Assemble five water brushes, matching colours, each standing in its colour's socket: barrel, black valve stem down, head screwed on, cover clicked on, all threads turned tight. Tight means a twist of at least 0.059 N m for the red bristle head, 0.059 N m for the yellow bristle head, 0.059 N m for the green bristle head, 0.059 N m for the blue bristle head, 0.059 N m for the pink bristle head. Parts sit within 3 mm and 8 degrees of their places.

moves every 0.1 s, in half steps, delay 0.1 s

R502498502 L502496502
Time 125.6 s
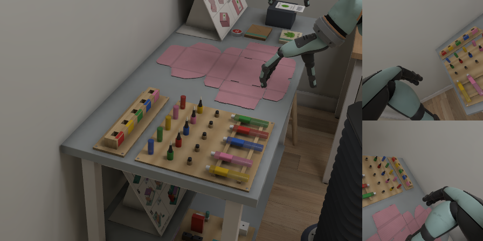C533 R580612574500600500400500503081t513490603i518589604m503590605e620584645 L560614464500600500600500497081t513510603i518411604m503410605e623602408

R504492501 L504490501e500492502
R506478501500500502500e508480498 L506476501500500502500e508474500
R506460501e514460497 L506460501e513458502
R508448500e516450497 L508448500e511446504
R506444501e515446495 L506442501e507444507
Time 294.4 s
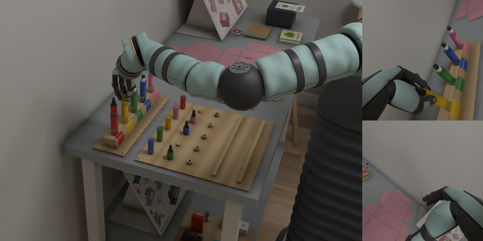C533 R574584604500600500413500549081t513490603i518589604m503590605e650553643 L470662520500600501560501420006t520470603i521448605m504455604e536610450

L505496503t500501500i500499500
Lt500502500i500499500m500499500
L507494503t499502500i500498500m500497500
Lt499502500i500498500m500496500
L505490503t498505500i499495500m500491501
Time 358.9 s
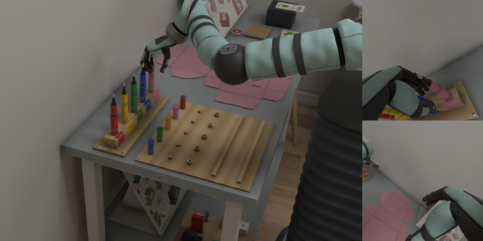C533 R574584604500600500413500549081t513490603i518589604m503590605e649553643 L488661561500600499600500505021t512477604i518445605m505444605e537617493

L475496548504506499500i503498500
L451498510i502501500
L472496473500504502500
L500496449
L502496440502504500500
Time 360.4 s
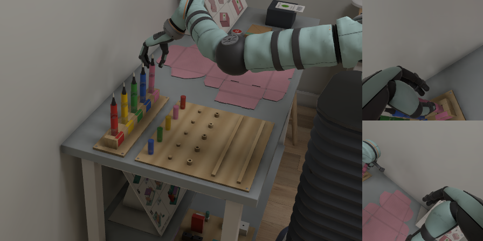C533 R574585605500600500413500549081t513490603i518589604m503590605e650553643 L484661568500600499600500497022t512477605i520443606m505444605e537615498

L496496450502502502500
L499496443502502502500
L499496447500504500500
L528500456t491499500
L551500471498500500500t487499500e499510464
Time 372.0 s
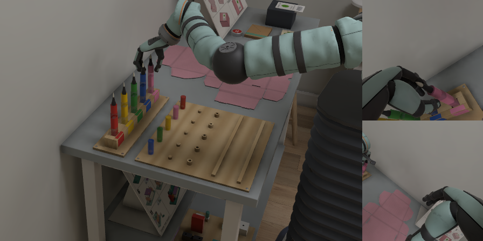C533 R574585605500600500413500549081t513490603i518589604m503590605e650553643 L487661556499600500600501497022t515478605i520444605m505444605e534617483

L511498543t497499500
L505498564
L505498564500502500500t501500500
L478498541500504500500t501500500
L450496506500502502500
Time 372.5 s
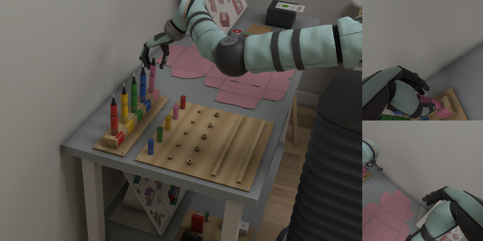C533 R574584605500600500413500549081t513490603i518589604m503590605e650553643 L486661568501600499600499495022t512478605i520444606m505443605e537615497

L465494470502492502500
L496494452502482502500
L517500464500474502500
L524504485500472500500
L518502496500482500500
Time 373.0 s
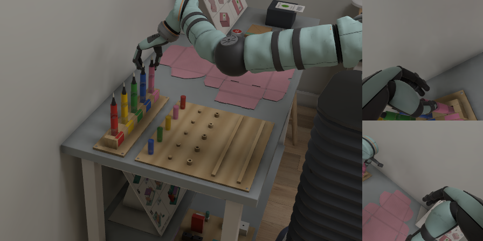C533 R574584604500600500413500549081t513490603i518589604m503590605e650553643 L484662562500600500599500512022t515478605i520444606m505444605e537616495

Lt497500500
Lt499500500
hold
hold
hold
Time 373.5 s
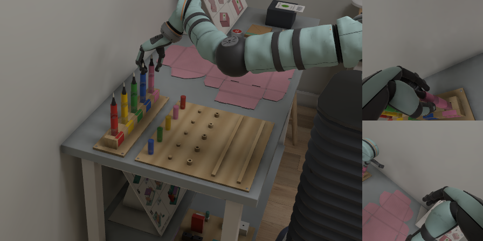C533 R574584604500600500413500549081t513490603i518589604m503590605e650553643 L485662562500600500599500514022t512478605i520444606m505444605e537617495

hold
L504496497
hold
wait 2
Lt500494500i500506500m500505500
L502498500500502500500
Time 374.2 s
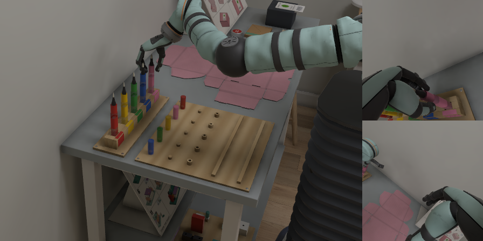C533 R574584604500600500413500549081t513490603i518589604m503590605e650553643 L485662562500600500599500514019t512477605i520445606m505445605e537617495

Lt500494500i500506500m500505500
L502496498500504500500t500498500i500505500m500505500
L502496498500508500500t500500499i499501499m500505500
L502496498500514500500t501497499i499502499m500501500
L502498498500528500500t502487496i499506498m500503498
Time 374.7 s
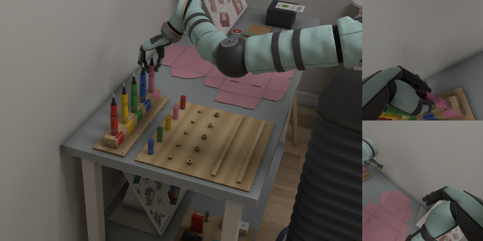C533 R574584604500600500413500549081t513490603i518589604m503590605e650553643 L485662562500600500600500507012t512475605i520449606m505451606e536617493

L502498498500542500500t502479493i498510497m499506496e489494466
L502496498500556500500t502477492i498512496m499508496
L502496498500566500500t502477491i497513495m499509496
L502496498502572498500t502477490i497515494m500508496
L502496498502574498500
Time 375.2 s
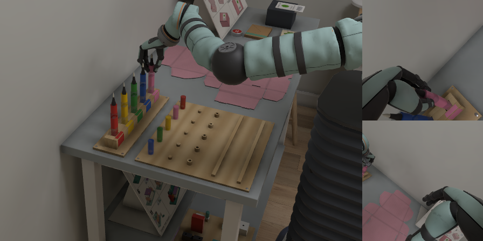C533 R574584604500600500413500549081t513490603i518589604m503590605e650553643 L486662562500600499589500455008t515471604i520449606m504454604e534616482

L502496498502574500500t499477491
L502496500502568500500t496481493i498516494m500504498
L502494500500542502500t493484494i498515495m500501499
Lt492482493i497517494m500501499
L502496500500502500500t491480491i496518493m501502499
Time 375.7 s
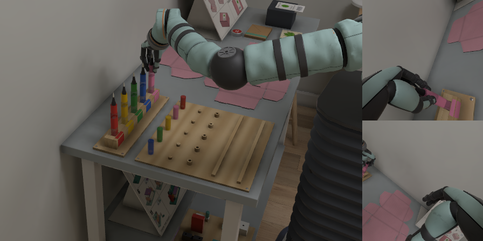C533 R574584604500600500413500549081t513490603i518589604m503590605e650553643 L485662562500600500560500420006t519470604i520447606m504455603e533615478

Lt491479491i497519493
hold
Lt495485494i498515495m500502499
Lt501495499i498505499m500501500
L504498499t506501500i497499500m500499500
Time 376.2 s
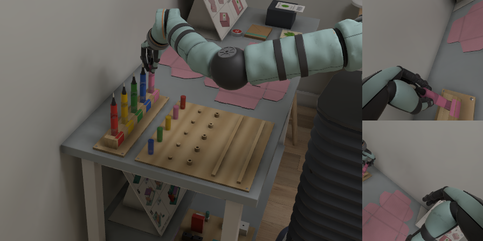C533 R574584604500600500413500549081t513490603i518589604m503590605e650553643 L485662562500600500560500420006t514470604i522448607m505455603e533615478

Lt505501500i498498500m500498500
L504496499t503501499i498498499m500497500
Lt501502499i499498499m500496500
L502490500t500505500i499495500m500492501
L502460500t497512500i500492499m500487501
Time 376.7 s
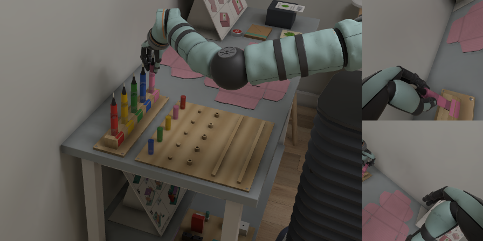C533 R574584604500600500413500549081t513490603i518589604m503590605e650553643 L485662562500600500560500420013t518474604i520444606m505452603e533615478

L507432496t496510500m500488501
L534424487500498500500t496506500i501497499m500492501
L567436476500496500500t497502500
L591480465500494498500e500486441
L602530461500494498500m500499500e507510444
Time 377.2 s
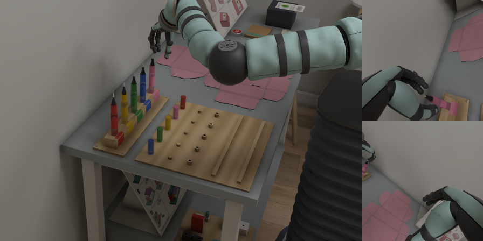C533 R574584604500600500413500549081t513490603i518589604m503590605e650553643 L498648558500600500562500421033t514484604i520437605m505439605e532608467

L578578470500494498500t499500500
L546610485
L524600495500498498500
L512574498
L506538499
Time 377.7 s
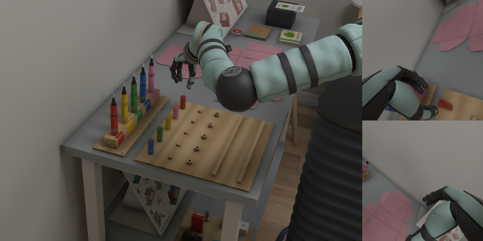C533 R574584604500600500413500549081t513490603i518589604m503590605e650553643 L510671554501600500564500424034t513484604i520437605m505438605e536621462

L504510497
hold
hold
L500510498t500497500i500502500m500502500
L500522498t500495500i500504500m500504500
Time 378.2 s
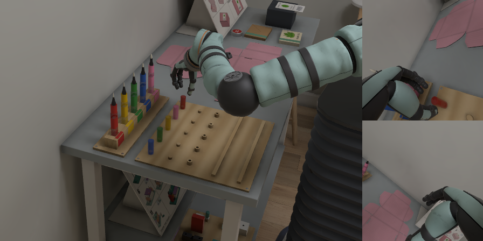C533 R574584604500600500413500549081t513490603i518589604m503590605e650553643 L510673554500600500564500423034t513484604i520437605m505438605e537622462

L502526500t500495500i500504500m500504500
L500526498t500496500i500504500m500504500
L500522498t500496500i500504500m500504500
L502516498500498502500t500496500i500504500m500504500
L502508498t500496500i500504500m500504500
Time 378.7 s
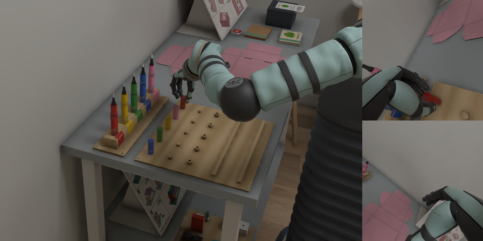C533 R574584604500600500413500549081t513490603i518589604m503590605e650553643 L509681553500600500565500424020t513477604i520444605m505445605e538626463

L502500500t500496500i500504500m500504500
Lt500496500i500504500m500504500
Lt500496500i500505500m500504500
Lt500498500i500503500m500504500
Lt500501500i499499500m500504500
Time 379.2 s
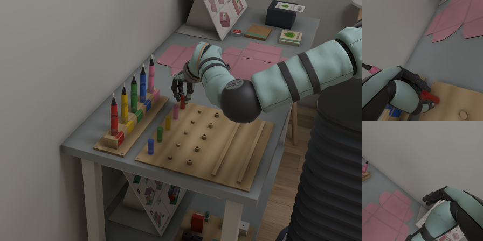C533 R574584604500600500413500549081t513490603i518589604m503590605e650553643 L509682553500600500565500424011t513473605i521449606m505450605e539626463

hold
Lt500494498i499504499m500500499
Lt500492498m500500499
L502494500t500494499
L502470500i500503499
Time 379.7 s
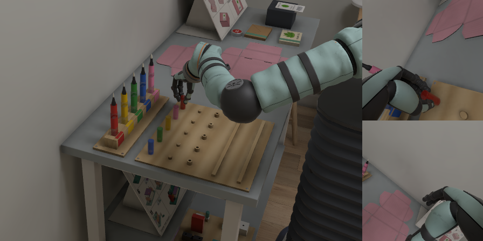C533 R574584604500600500413500549081t513490603i518589604m503590605e650553643 L510681553500600500565500424010t512472604i520449606m505451605e539626463

L499446496
L494430483t501495499i499504499
L485424464
L467424435t501494498m500502499
L451428410t502494498
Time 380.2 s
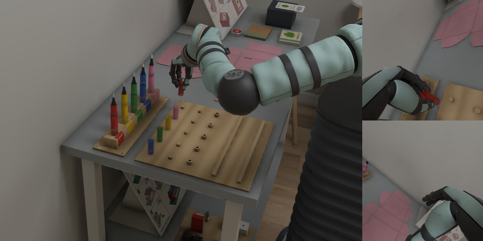C533 R574584604500600500413500549081t513490603i518589604m503590605e650553643 L507666548500600500565500424010t512472605i520449606m505451605e536619458

L445430399t502493498i499505498
L444430397
L443432397
L439434402
L430446416
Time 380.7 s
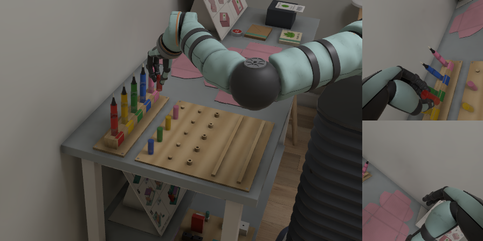C533 R574584604500600500413500549081t513490603i518589604m503590605e650553643 L491647520500600500565500424009t513472604i520449605m505451605e539602438

L419458433
L414470450
L419482463
L439500482
L461510498
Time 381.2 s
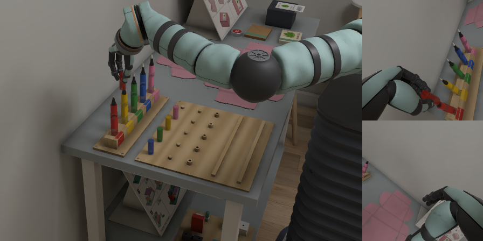C533 R574584604500600500413500549081t513490603i518589604m503590605e650553643 L468640505501600501565500424009t513472604i520449605m505451605e538599439

L482508504
hold
Lt501494499m500501500
Lt501495499i500504499
hold
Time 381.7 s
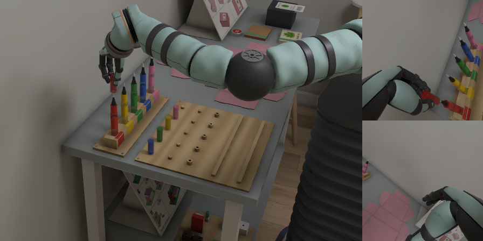C533 R574584604500600500413500549081t513490603i518589604m503590605e650553643 L465641505500600500565500424009t513472605i520449605m505451605e537600442

hold
hold
L502496502
hold
L502496502
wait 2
L502496502
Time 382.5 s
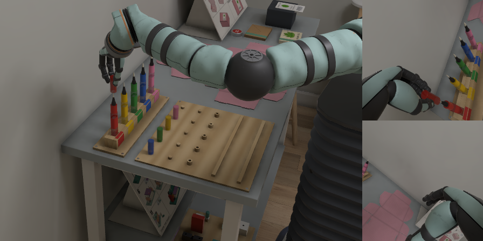C533 R574584604500600500413500549081t513490603i518589604m503590605e650553643 L465641505500600500565500424009t513472605i521449605m505451605e537600442

L500500502
L500510502
L502518502
L504524499
L504528499
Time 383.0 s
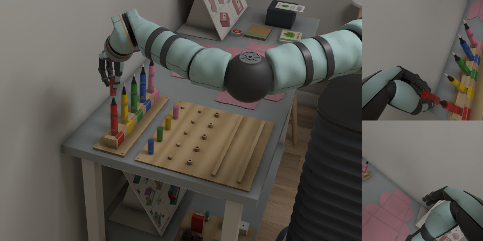C533 R574584604500600500413500549081t513490603i518589604m503590605e650553643 L465645506500600500565500424009t513472605i521449605m505451605e537601443

L502526500
L502524500
L502512502
Lt502495499i499505499
L504498499
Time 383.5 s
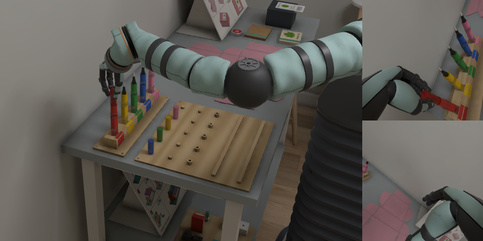C533 R574584604500600500413500549081t513490603i518589604m503590605e650553643 L465651506500600500565500424009t513472605i521449605m505451605e537605443

hold
hold
Li499504499
L502500500t501498499i499502499
Lt500501500i500499500m500499500
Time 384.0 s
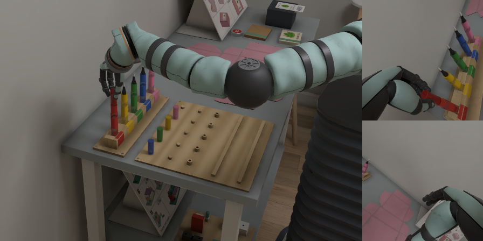C533 R574584604500600500413500549081t513490603i518589604m503590605e650553643 L465651506500600500565500424009t513472605i520449606m505452605e537605443

L502498500t500501500
L502496500t500502500i500498500m500498500
L502490502t500502500i500498500m500497500
L506468501t500504500i500496500m500495500
L516450499t500508500i500492500m500490501
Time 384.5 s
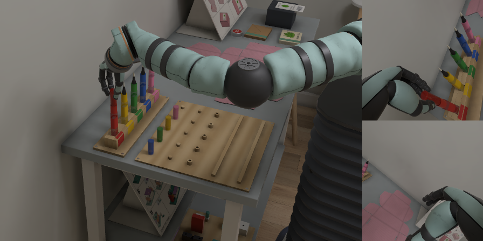C533 R574584604500600500413500549081t513490603i518589604m503590605e650553643 L465649506500600500565500424016t513476605i520446606m505448605e537604443

L551464500t500509500i500491500m500490501
L590492500t500506500i500494500m500493500
L608516511
L605534526500502498500
L588554550m500499500
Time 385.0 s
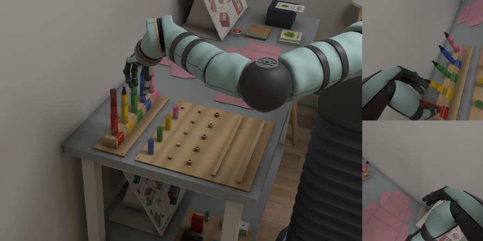C533 R574584604500600500413500549081t513490603i518589604m503590605e650553643 L486648508499600500565500424033t513484605i520438606m505438605e544599431

L567568570
L552576573
L541578563
L528570539
L513554516
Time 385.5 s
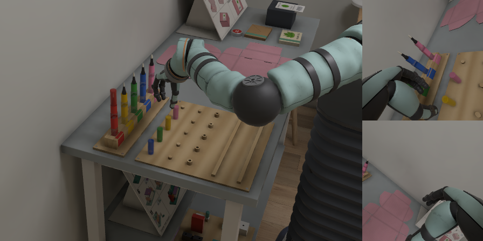C533 R574584604500600500413500549081t513490603i518589604m503590605e650553643 L499669525500600499565499424034t513484605i520438606m505438605e541613439

L507528503
hold
hold
hold
L500508500t500494500i500507500m500505500
L502520500
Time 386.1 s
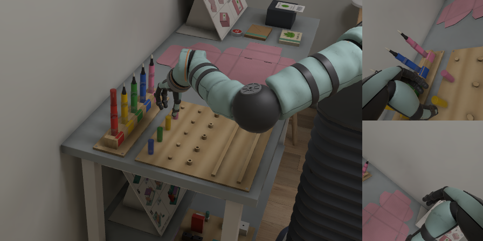C533 R574584604500600500413500549081t513490603i518589604m503590605e650553643 L500673525500600500565500424034t513484605i520438606m505438605e542616440

L502526500t500494500i499507500m500505500e502512508
L500526500t500494500i499507500m500505500e502512508
L502522500t500495500i500507500m500505500e502514508
L502518500500500502500t500494500i500507500m500505500e503512504
L502508500t500494499i500507499m500505500
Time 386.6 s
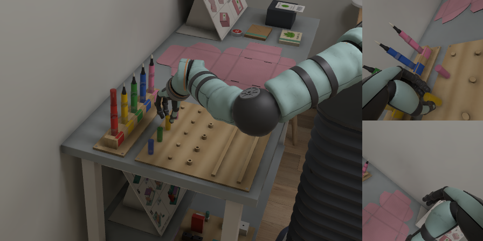C533 R574584604500600500413500549081t513490603i518589604m503590605e650553643 L499680525500600500564499424016t513475605i520448606m505446605e543619441

Lt500499499i500502499m500505500
Lm500505500
Lt500494499i499504499m500501499
Lt501490498i499505499
Lt500492498
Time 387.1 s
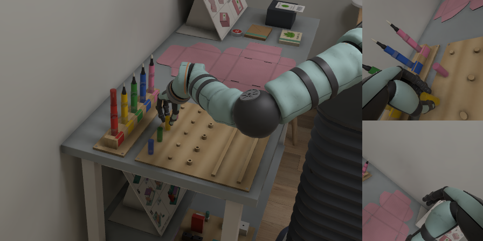C533 R574584604500600500413500549081t513490603i518589604m503590605e650553643 L499682525500600500565500424010t513474605i520452606m505450605e543620441

Lm500502499
hold
hold
L502492500
L502470500t501494499
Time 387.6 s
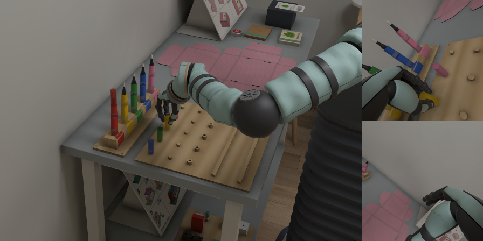C533 R574584604500600500413500549081t513490603i518589604m503590605e650553643 L499681525500600500565500424009t512472604i521452606m505449605e543620441

L500444498t502494499
L495426495
L488412490
L475396478
L459384469
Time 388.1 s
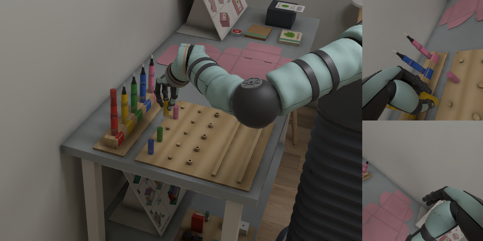C533 R574584604500600500413500549081t513490603i518589604m503590605e650553643 L497664524499600500565500424009t513472605i520452606m505449605e541607437

L443388471t501493498m500503499
L431404479i499505499
L421434494t502492497i499505498
L420464506t502492498
L435492513m500504498
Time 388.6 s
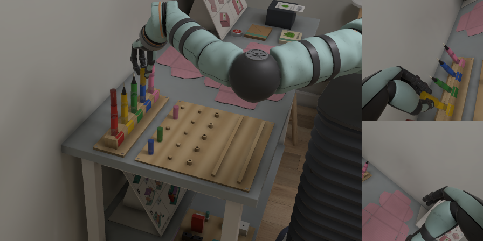C533 R574584604500600500413500549081t513490603i518589604m503590605e650553643 L481641518500600500564500423009t513472605i521452606m505449605e538598440

L457508511
L481510506
hold
Lt501493498m500502499
Lt501494498i499504499
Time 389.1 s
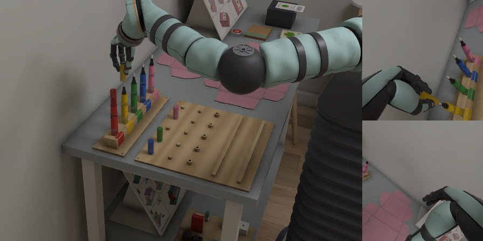C533 R574584604500600500413500549081t513490603i518589604m503590605e650553643 L470641520500600500564500424009t513472605i521453606m506450605e535600448

hold
L504498501
L504500501
L504510499
L504520499
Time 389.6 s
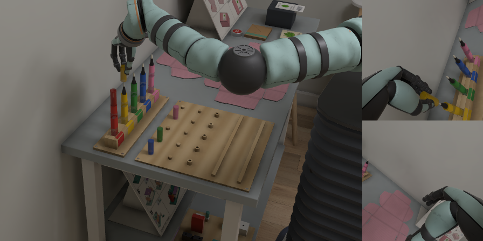C533 R574584604500600500413500549081t513490603i518589604m503590605e650553643 L470642520500600500565500424009t513472604i521452606m506450605e535601448

L504526499
L504528499
L502526500
L502524500
L502512500
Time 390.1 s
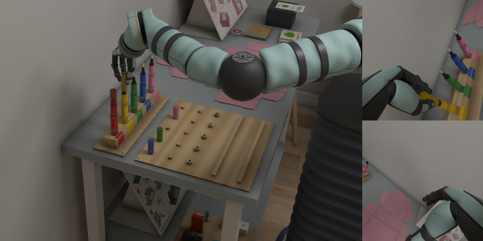C533 R574584604500600500413500549081t513490603i518589604m503590605e650553643 L471649520500600500565500424009t513472604i521452606m506450605e535604448

hold
L504498499
hold
hold
hold
